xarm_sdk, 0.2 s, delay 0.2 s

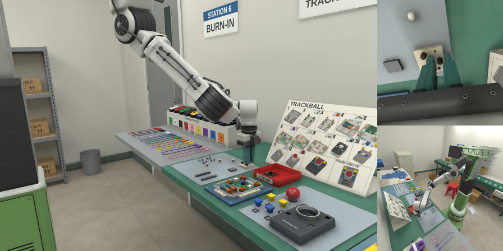R 769 -63 27, 0 0 -100, 100 1 0, 16. Base. Camera 15 -918 440, 47 86 -22, 87 -49 -5
arm.set_servo_cartesian([769.2, -62.9, 26.9, 179.9, -0.2, 90.8])
arm.set_gripper_position(148)
base.move(0.0, 0.0, 0.0)

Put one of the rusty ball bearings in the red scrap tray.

arm.set_servo_cartesian([769.3, -63.2, 23.8, 179.9, -0.2, 90.8])
arm.set_gripper_position(3)
base.move(0.1, 0.0, 0.0)
